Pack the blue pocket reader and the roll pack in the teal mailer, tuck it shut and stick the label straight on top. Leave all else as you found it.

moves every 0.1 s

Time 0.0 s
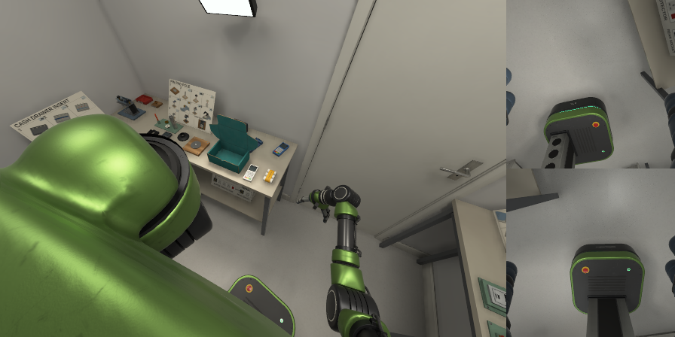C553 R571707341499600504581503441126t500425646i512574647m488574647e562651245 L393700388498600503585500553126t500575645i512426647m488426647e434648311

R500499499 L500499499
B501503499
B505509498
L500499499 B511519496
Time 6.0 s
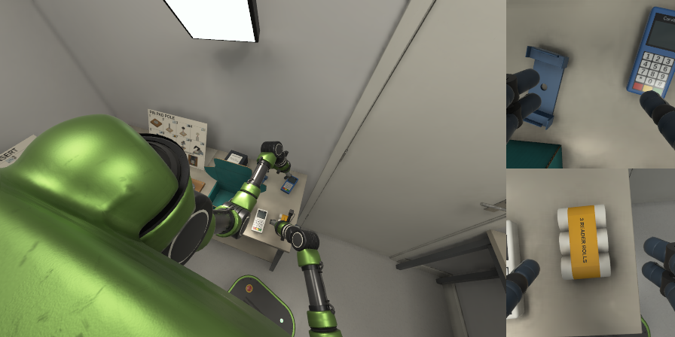C553 R538716326517587547594500467089t500446645i512553646m488553646e549661208 L535704393497595530588517455086t500552645i512449646m488449646e481653307

L557536489498514484500
L553536492497513483500
L537526495497509487500
L520514497
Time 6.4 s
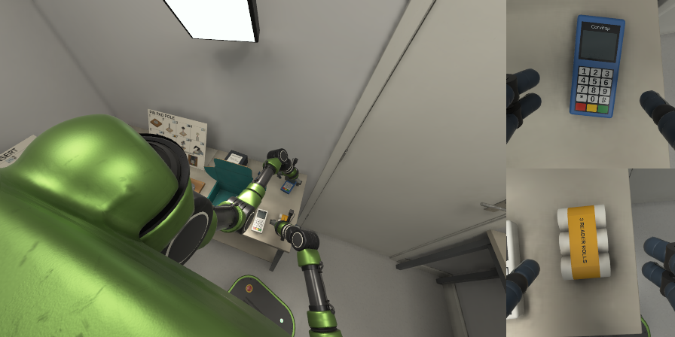C553 R538716326517587547594500467089t500446645i512553646m488553646e549661208 L551715390515595526582502443086t500552645i512449646m488449646e485651310

hold
hold
hold
hold
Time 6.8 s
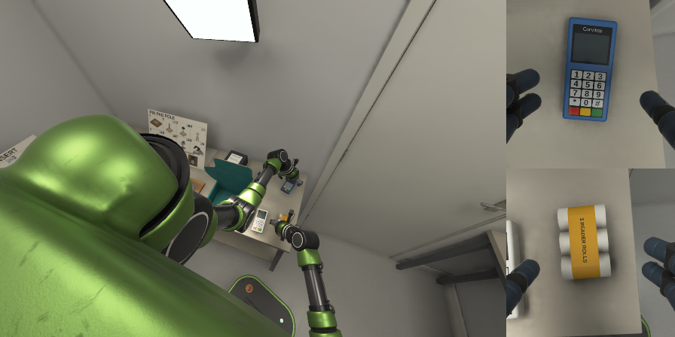C553 R538716326517587547594500467089t500446645i512553646m488553646e550661208 L552716390517595525582500443086t500552645i512449646m488449646e486650311

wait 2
R500499498
hold
L500498498
hold
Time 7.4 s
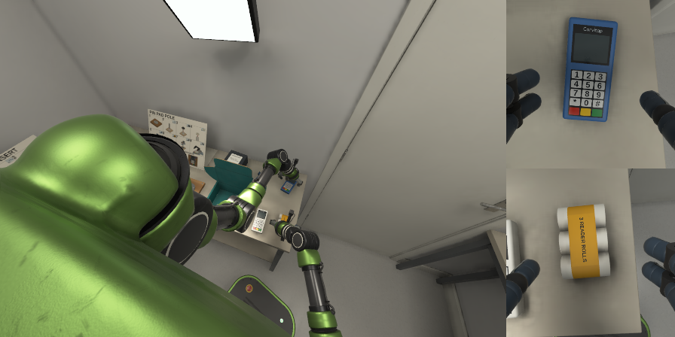C553 R538716326517587547594500467089t500446645i512553646m488553646e549661208 L552716390517595525582500443086t500552645i512449646m488449646e486650311

L500499498
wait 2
R503510506 L502512503
R505521513 L504524507
R506530517 L506533509
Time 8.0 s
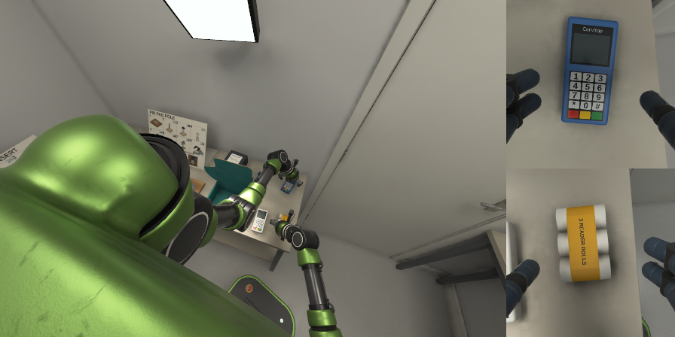C553 R538719328517587547594500467089t500446645i512553646m488553646e550661210 L553719391517595525582500443086t500552645i512449646m488449646e487650313

R506531516 L506533509
R505526512 L504527506
R503520507 L502519503
R501511503 L501510500
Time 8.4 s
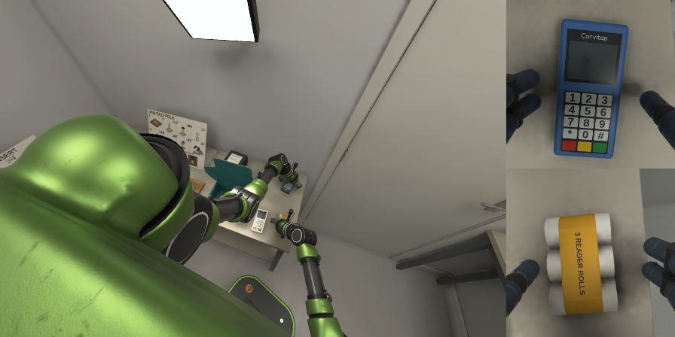C553 R540728332517587547594500467089t500446645i512553646m488553646e549660215 L554729393517595525582500443086t500552645i512449646m488449646e490645318

hold
hold
hold
hold
Rt500505500i500495500m500495500 Lt500495500i500505500m500505500
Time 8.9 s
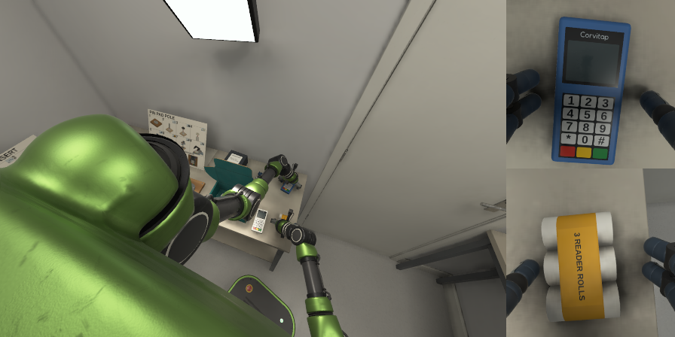C553 R540729333517587547594500467089t500446645i512553646m488553646e549660216 L554730394517595525582500443086t500552645i512449646m488449646e491645319

Rt500512500i500487500m500487500 Lt500488500i500512500m500512500
Rt500512500 Lt500488500i500512500m500512500
Rt500512500i500488500m500488500 Lt500488500i500512500m500512500
Rt500499500i500488500m500488500 Lt500488500i500512500m500512500
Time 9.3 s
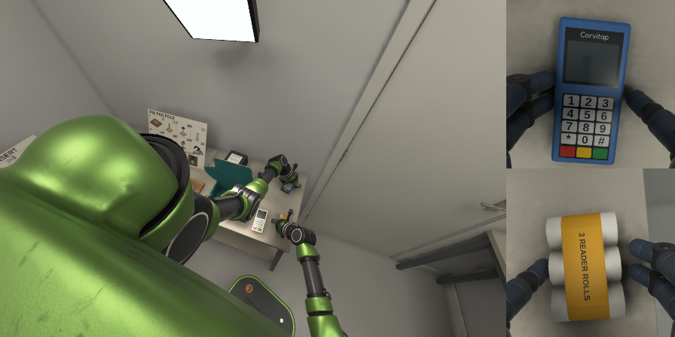C553 R540729333517587547594500467062t500460645i512539646m488539646e549660216 L554730394517595525582500443058t500538645i512463646m488463646e491645319

Rt500497500i500488500m500488500 Lt500488500i500512500m500512500
Rt500503500i500499500m500499500 Lt500495499i500503499m500503499
Rt500512499i500498500m500498500 Lt500488497i500508498m500508498
Rt500520497i500493498m500493498 Lt500480495i500514497m500514497
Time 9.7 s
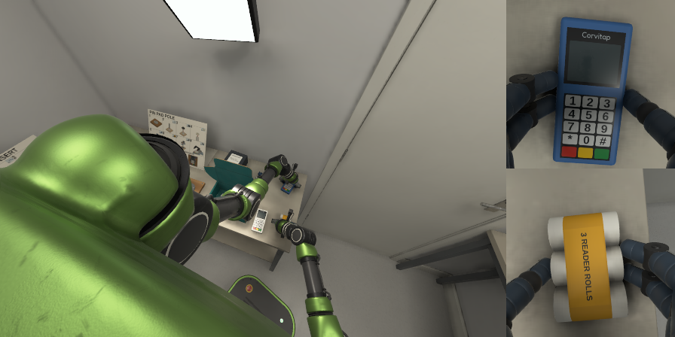C553 R540729333517587547594500467054t500463645i512533647m488533647e549660216 L554730394517595525582500443053t500535645i512465646m488465646e491645319

Rt500522495i500486497m500486497 L500499499t500481495m500515497
Rt500519496m500485497 L500496499t500480495i500517497m500517497
Rt500520495i500483496m500482496 L499484498
R500497498 L498469497
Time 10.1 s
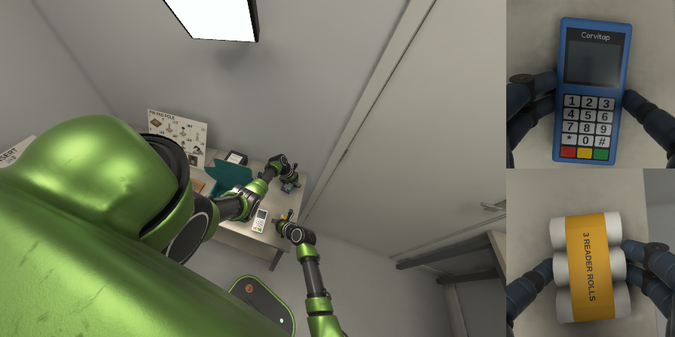C553 R540729332517587547594500467051t500465645i512533646m488533646e549660216 L554728393517595525582500443052t500534645i512465646m488465646e490645319

R499485497 L498452494
R499469495 L497443489
R499453493 L499445473500501500500
R503445489 L501453456500502500500
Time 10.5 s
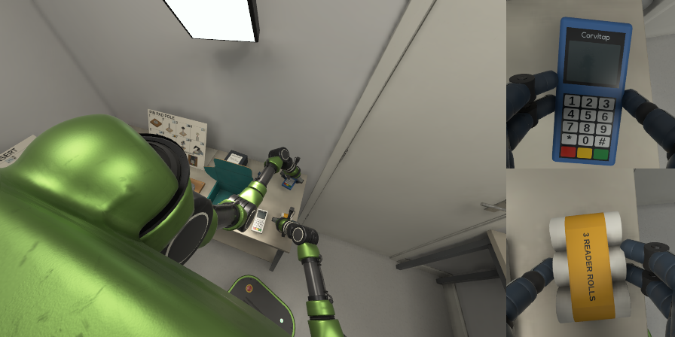C553 R540720331517587547594500467051t500465645i512533646m488533646e549661214 L554711389518595525582500442052t500534645i512465646m488465646e487650312

R518449483500503501500 L503466441
R537459477500507502500 L505474434500502500500
R553472473500509502500 L506481430
R561479473500509501500 L507484429500502500500
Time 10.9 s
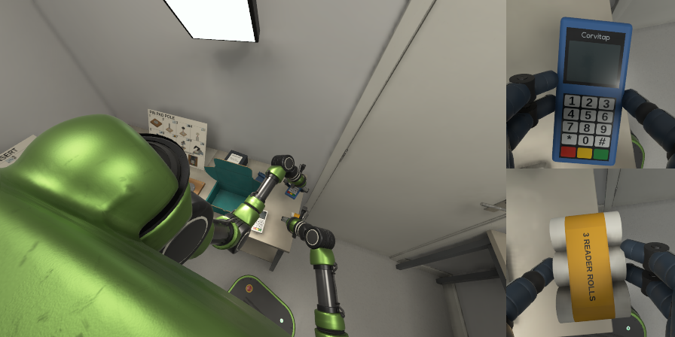C553 R551707325518587546592502461051t500465645i512533646m488533646e550661207 L555703369518595525581500441052t500534645i512465646m488465646e481657297

R564484473500508500500 L507486429
R565487474500507499500 L507487429500502499500
R566490475500507499500 L506488429500503499500
R567491476500507498500 L506488429499503500500
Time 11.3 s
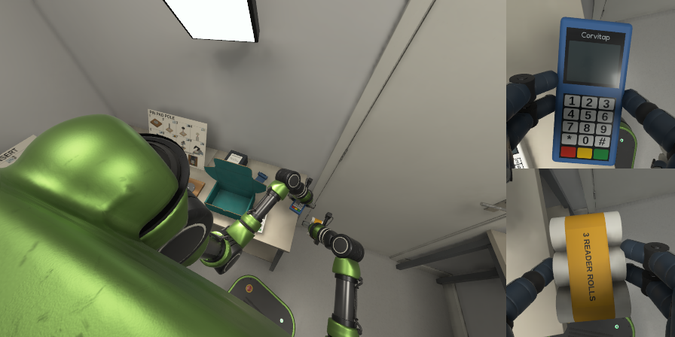C553 R572703317521587545589502454051t500465645i512533646m488533646e549661202 L557699346519595525579500439052t500534645i512465646m488465646e474660283

R567492476500508498500 L506489429499503500500
R567493477500508498500 L506490433499503500500
R567494477500508499500 L504493451
R567494478500508499500 L502495473500502500500
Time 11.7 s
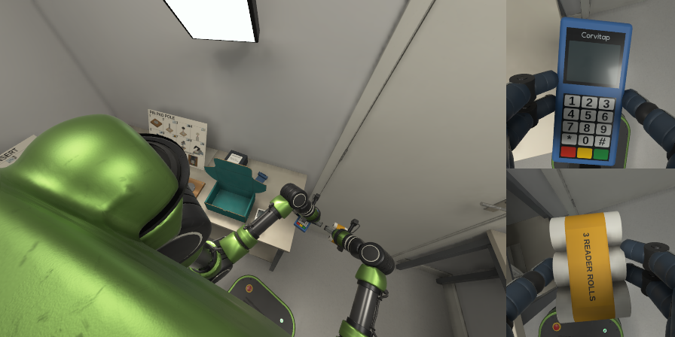C553 R595701310526587543584501446051t500465645i512533646m488533646e549661203 L559696327519595524577500437052t500534645i512465646m488465646e467661275

R567495478500508499500
R567495478499508499500
R567496477499508499500
R563495477499508499500
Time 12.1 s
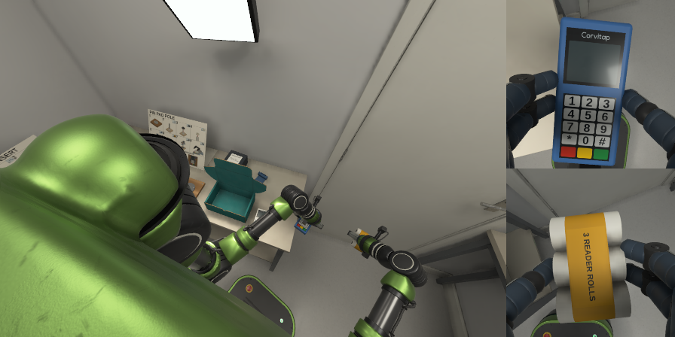C553 R616700302530587540579501439051t500465645i512533646m488533646e553661207 L559696325519595524577500436052t500534645i512465646m488465646e466661274

R545496482
R525497489
hold
R501499499 L499499499
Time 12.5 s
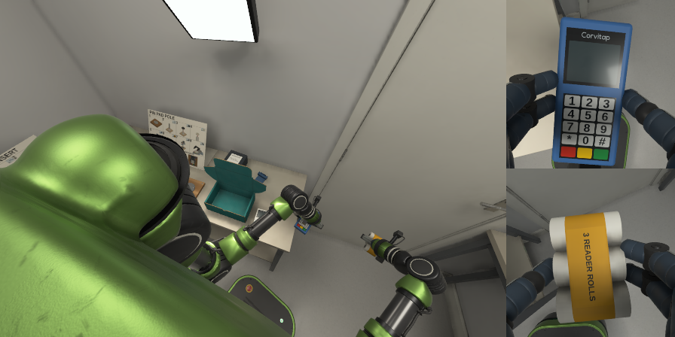C553 R625699299531587539577500436051t500465645i512533646m488533646e557661210 L559696325519595524577500436052t500534645i512465646m488465646e466661275

hold
hold
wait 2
R498499500 L499499499
hold
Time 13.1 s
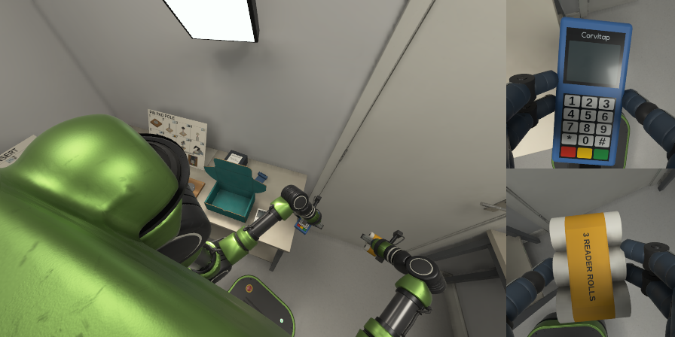C553 R625699299532587538577500436051t500465645i512533646m488533646e557661210 L559696325519595524577500436052t500534645i512465646m488465646e466661275

hold
hold
hold
B499502502
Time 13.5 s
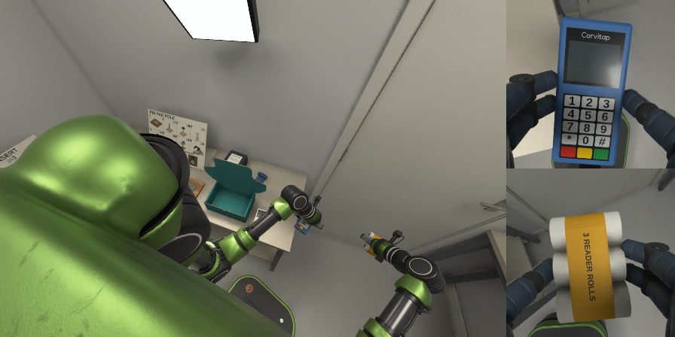C553 R625699299532587538577500436051t500465645i512533646m488533646e557661210 L559696325519595524577500436052t500534645i512465646m488465646e466661275

B494509506
B488518513
B481528520
B475537526
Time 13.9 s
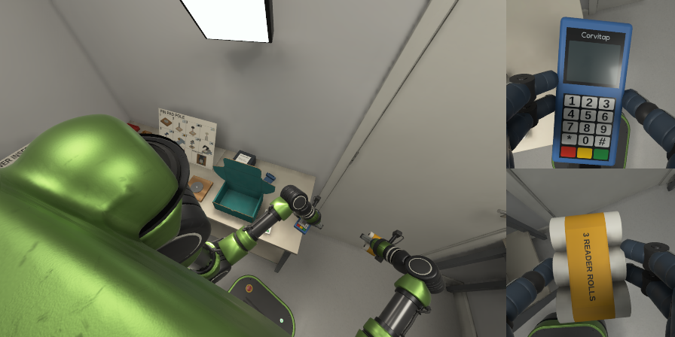C553 R624699299531587539577500436051t500465645i512533646m488533646e556661209 L558696325519595524577501436052t500534645i512465646m488465646e466661275

Rt500519496i500483496 B469545531
B465551536
B462554540
B460556541
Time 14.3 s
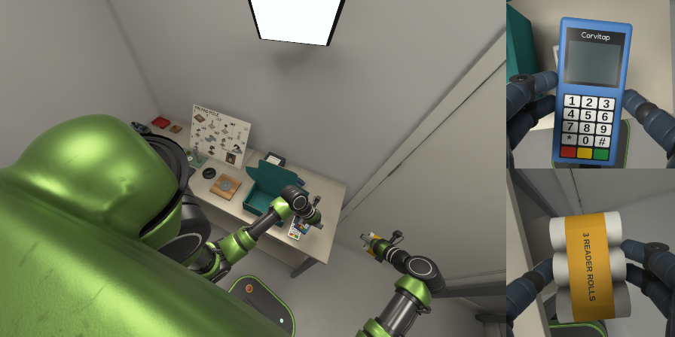C553 R625699299532587538577500436051t500465645i512533646m488533646e560661208 L559696325519595524577500436052t500534645i512465646m488465646e470661274

B459557541
B461556541
B463553539
B466548535
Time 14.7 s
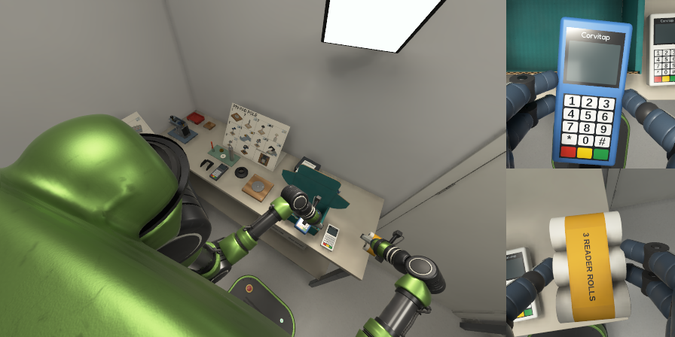C553 R626699299532587538577500436051t500465645i512533646m488533646e561661208 L560696325520595524577500436052t500534645i512465646m488465646e471661274

B470542530
B476534525
B483526519
B490516512
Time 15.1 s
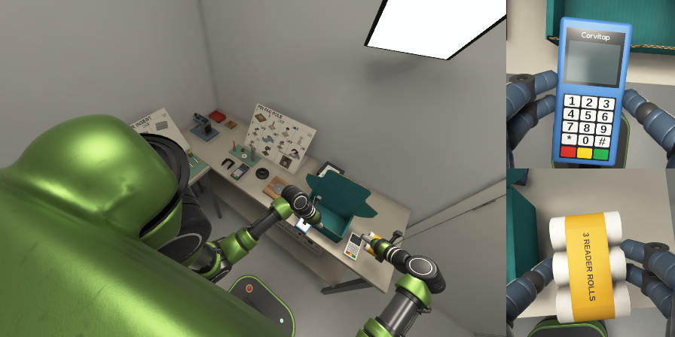C553 R626699299532587538577500436051t500465645i512533646m488533646e560661209 L561696325520595524577500436052t500534645i512465646m488465646e469661275

hold
hold
hold
hold
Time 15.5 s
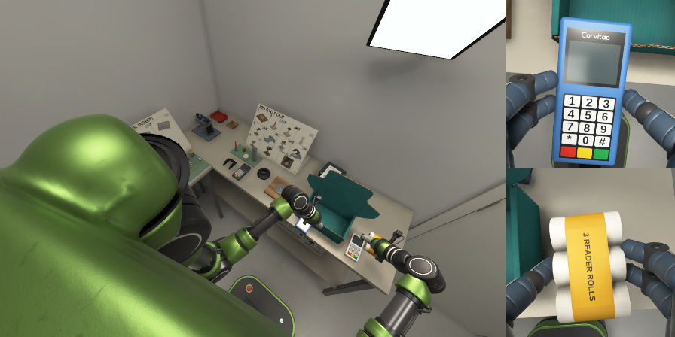C553 R625699299532587538577500436051t500465645i512533646m488533646e556661210 L559696325519595524577500436052t500534645i512465646m488465646e465661275

hold
hold
hold
hold
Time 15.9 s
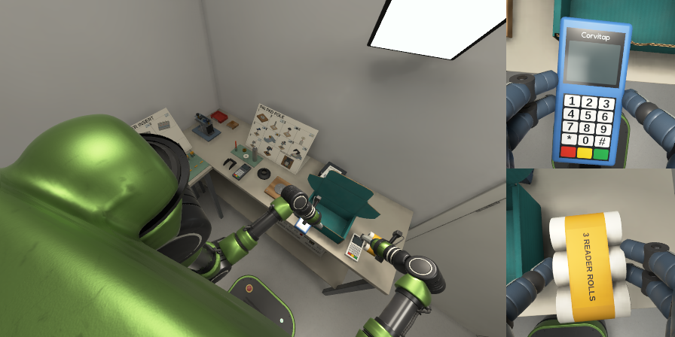C553 R625699299532587538577500436051t500465645i512533646m488533646e557661210 L560696325520595524577500436052t500534645i512465646m488465646e466661274

hold
hold
hold
hold
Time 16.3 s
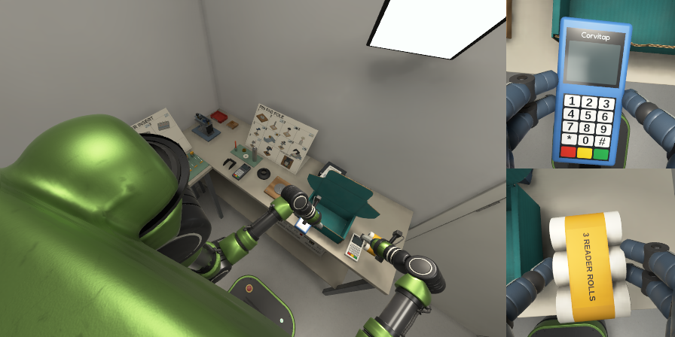C553 R625699299532587538577500436051t500465645i512533646m488533646e556661210 L559696325519595524577500436052t500534645i512465646m488465646e466661275

L502498500
L519498506
L539498513500501501500
L555503519500501502500
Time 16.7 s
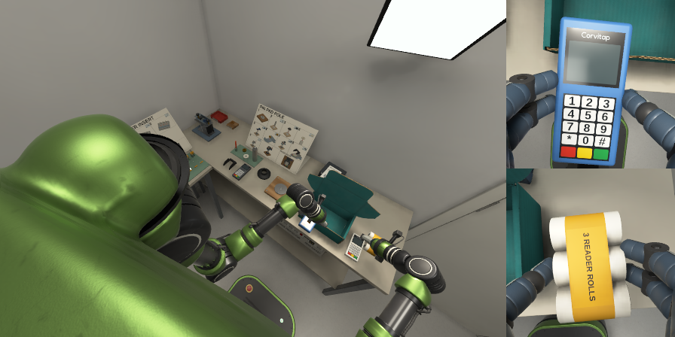C553 R626699299532587538577500436051t500465645i512533646m488533646e557661210 L567696328519595524577501436052t500534645i512465646m488465646e471661278

L560509523501500502500
L560515525
L555520525502499500500
L545525524
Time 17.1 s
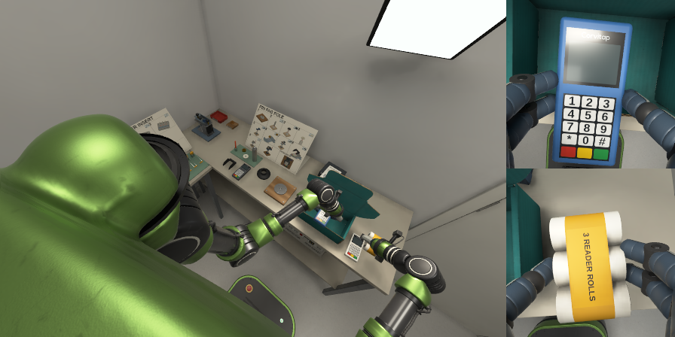C553 R625699299532587538577500436051t500465645i512533646m488533646e556661209 L586701336517595525577503436052t500534645i512465646m488465646e487657287

L533530520
L520537513
L509542507501500499500
L502546502
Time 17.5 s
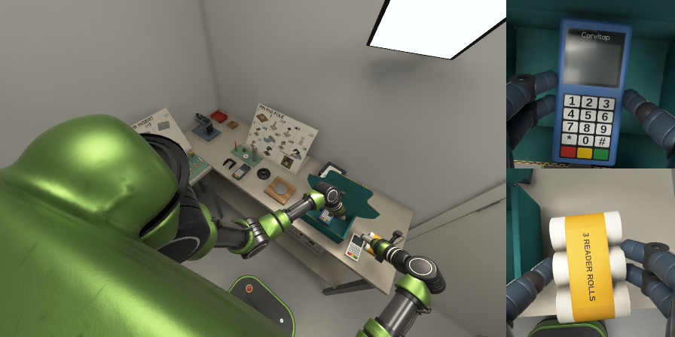C553 R625699299532587538577500436051t500465645i512533646m488533646e556661209 L593714340517595526577503436052t500534645i512465646m488465646e496654292

L499546500
L498542500
L498536499
L498523500
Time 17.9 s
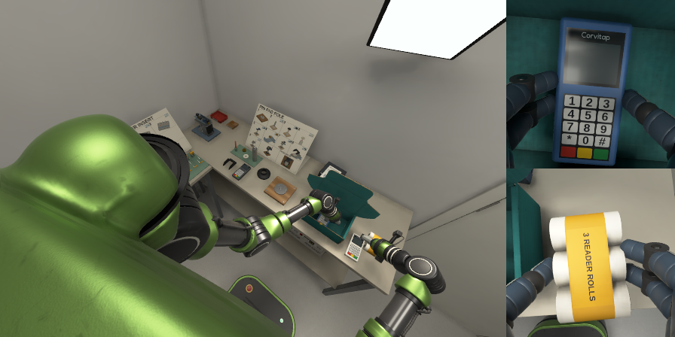C553 R625699299532587538577500436051t500465645i512533646m488533646e556661209 L593727341517595526577503436052t500534645i512465646m488465646e498653294

hold
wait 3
L499499499
Lt500486498i500513498m500513498
Lt500495499i500504499m500505499
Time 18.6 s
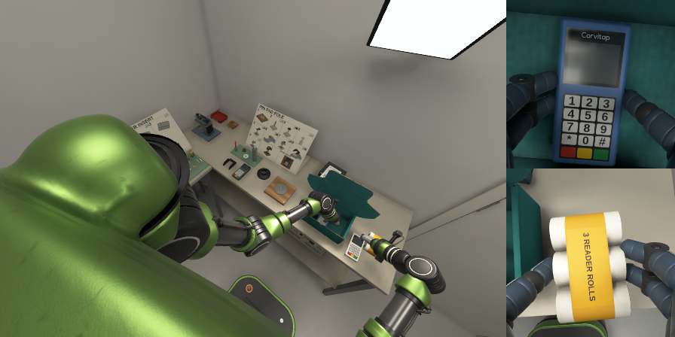C553 R625699299532587538577500436051t500465645i512533646m488533646e556661209 L593729341518595526577503436053t500535645i512465646m488465646e498652294

Lt500501500i500499500m500499500
Lt500502500i500498500m500498500
Lt500503500i500497500m500497500
Lt500504500i500496500m500496500
Lt500506500i500495500m500495500
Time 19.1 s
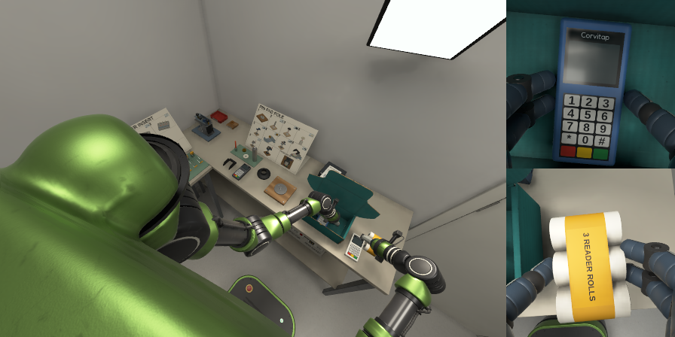C553 R625699299532587538577500436051t500465645i512533646m488533646e556661209 L593729341518595526577503436060t500538645i512461646m488461646e498652294

Li500497500
Lm500498500
hold
L498496499
L496479496
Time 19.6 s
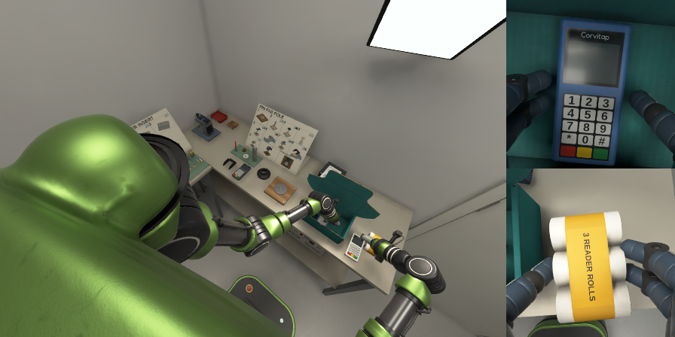C553 R625699299532587538577500436051t500465645i512533646m488533646e556661209 L593729340518595526577503436067t500543645i512459646m488458646e498653294

L493458492
L491442489
L489437488501501500500
L489445491506507502500
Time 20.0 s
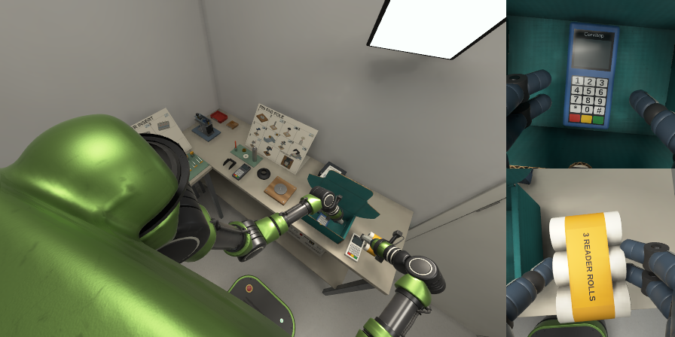C553 R625699299532587538577500436051t500465645i512533646m488533646e556661209 L591714338518595526577503436067t500543645i512459646m488458646e493655290

R498499501 L489457494513513505500
R491499509 L488469498519519508500
R483498519499500500500 L487475501522522509500
R476497526 L485477504523524509500
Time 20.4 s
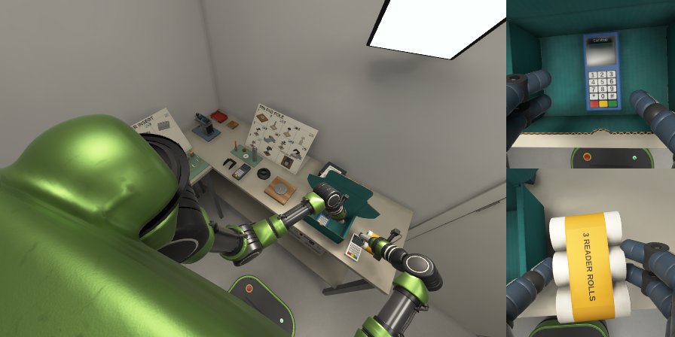C553 R623699301532587538577500436051t500465645i512533646m488533646e556661210 L587702337518590539564520426067t500543645i512459646m488458646e490657287

R472496529 L482478506523524509500
R471496529 L479476508522524509500
R471495528 L476474511522524509500
R471495528 L472472514522524509500
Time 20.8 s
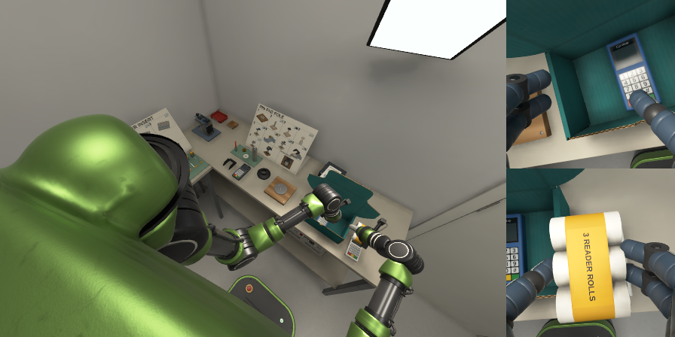C553 R615698311532587537577499436051t500465645i512533646m488533646e556661212 L581694340523580556539545420067t500543645i512459646m488458646e486658284

R471495528 L469470517523524509500
R471496529 L465468521523524509500
R471497529 L461466524523524509500
R472499529500501500500 L458464528522524509500
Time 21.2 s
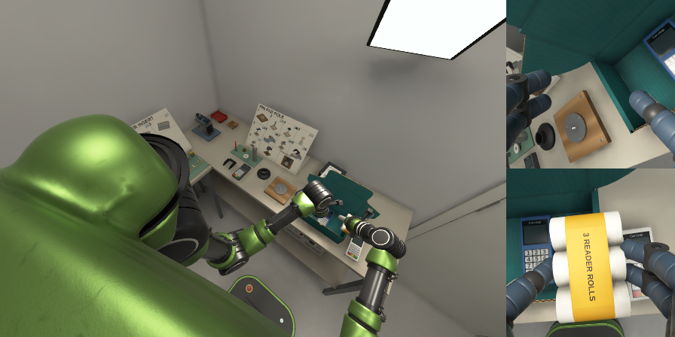C553 R606697320532587537577499436051t500465645i512533646m488533646e557660215 L571684347533567567512567427067t500543645i512459646m488458646e479660282

R473500529 L454463530522524509500
R474502530 L451462532522524508500
R475505530 L448462534522524508500
R477509530500501500500 L447462535522524508500
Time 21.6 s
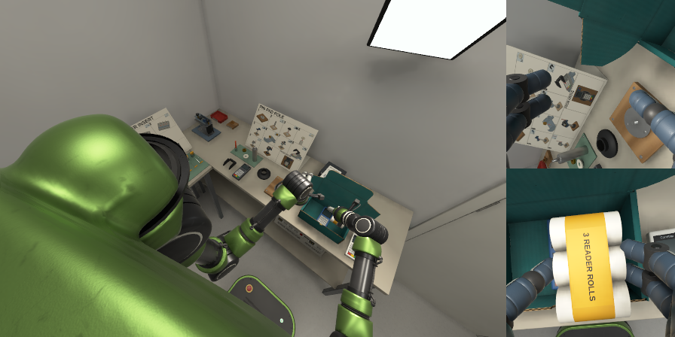C553 R597698330532587537576499435051t500465645i512533646m488533646e557659220 L557671357547553570488583445067t500543645i512459646m488458646e470661278

R480516529 L449465533521522508500
R487527525 L462475523516515506500
R494538519t500518497m500482495 L479486512
R499547512500500500500
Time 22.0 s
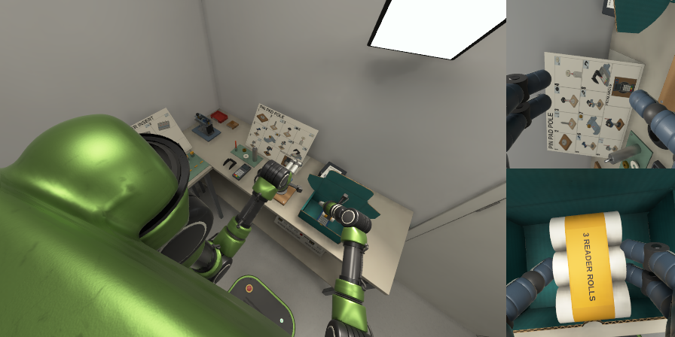C553 R593706339533587536576498435051t500464645i512533646m488533646e558658226 L544662366557544569473590466067t500543645i512459646m488458646e466661275

R501550506
R501545502
R501537499
R500523498
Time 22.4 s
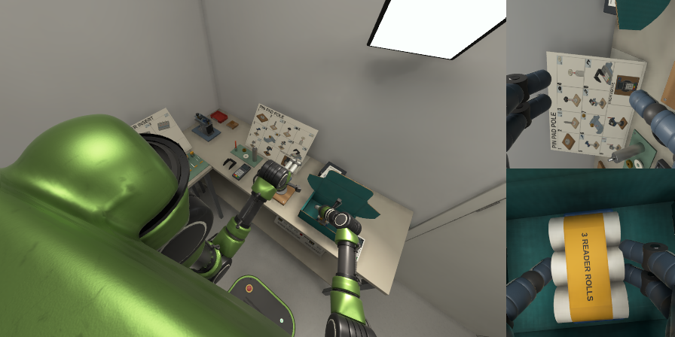C553 R593721341533588536576498435051t500463645i512532646m488532646e559657229 L543662366557544569472590467067t500543645i512459646m488458646e466661275

hold
hold
hold
L500499499
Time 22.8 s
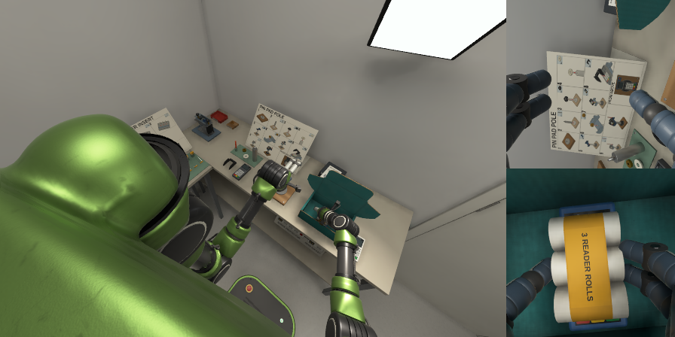C553 R593724341533587536576498435051t500463645i512532646m488532646e559657230 L543662366557543570472590467067t500543645i512459646m488458646e466661275

hold
Rt500510499i500492499m500492499 Lt500497500i500502500m500502500
Rt500501500i500500501m500499500 Lt500494500i500505500m500505500
Rt500499500i500502500m500501500 Lt500499500i500501500m500501500
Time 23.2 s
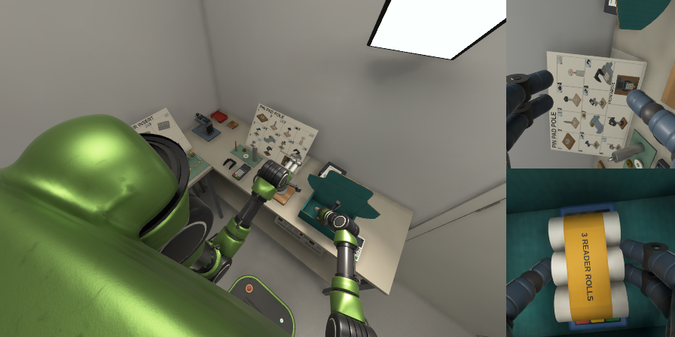C553 R593724341533587536576499435054t500462645i512533647m488533646e559657230 L543662366557544570472590467061t500539645i512461646m488461646e466661275

Rt500497500i500502500m500502500
Rt500497500i500503500m500503500
Rt500493500i500509500m500509500
hold
Rt500497500
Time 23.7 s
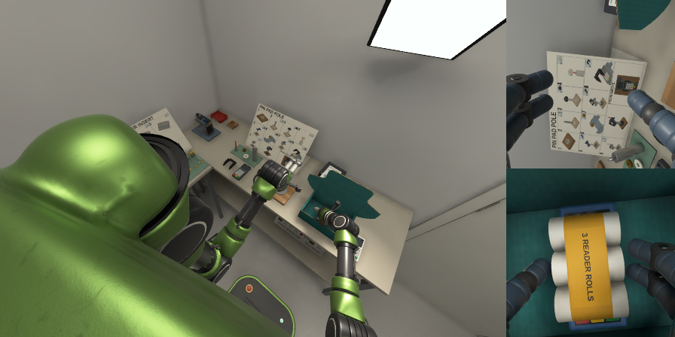C553 R593724341533587536576498435067t500456645i512540647m488540646e559657230 L543662366557544570472590467064t500541645i512460646m488460646e466661275

hold
hold
R498490497 L508498496
R495472494 L522497490
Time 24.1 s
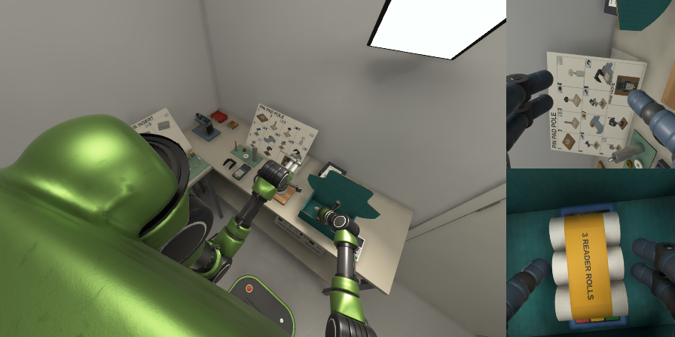C553 R593723340533587536576498435070t500455645i512543646m488543646e559657229 L544662366557543570472590467064t500541645i512460646m488460646e466661275

R492455489 L536496483
R491444486 L544495478501500499500
R501447480501500499500 L547495477
R519457473503498498500 L548495477
